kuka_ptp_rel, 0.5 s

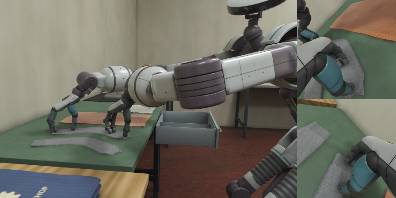R joints 106 29 -77 65 60 -55 25, 993 -132 821, 1 0 -100, 96 26 1, 60, tips 21 18 153, 30 98 155, 6 98 154. L joints 112 34 -93 107 53 -53 44, 725 -61 822, 3 -3 -100, -76 65 -4, 59, tips 21 -19 153, 30 -98 155, 6 -98 154. Torso joints 365. Base. Camera 656 1049 1149, -6 -99 -16, -100 6 1

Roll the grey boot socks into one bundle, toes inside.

R: PTP_REL {A1 0.08, A2 0.91, A3 0.13, A4 1.90, A5 -0.40, A6 -0.71, A7 0.94}
R: GRIP(45.8)
R: SET_thumb({thumb_x -0.6, thumb_y 6.1, thumb_z -0.2})
R: SET_index({index_x -0.2, index_y -8.6, index_z -0.1})
R: SET_middle({middle_x 0.1, middle_y -9.5, middle_z -0.3})
L: PTP_REL {A1 0.14, A2 -0.45, A3 0.16, A4 -0.53, A5 0.28, A6 -0.08, A7 -0.20}
L: GRIP(44.7)
L: SET_thumb({thumb_x -0.2, thumb_y -7.1, thumb_z -0.3})
L: SET_index({index_x 0.0, index_y 9.1, index_z 0.4})
L: SET_middle({middle_x 0.0, middle_y 8.7, middle_z -0.1})
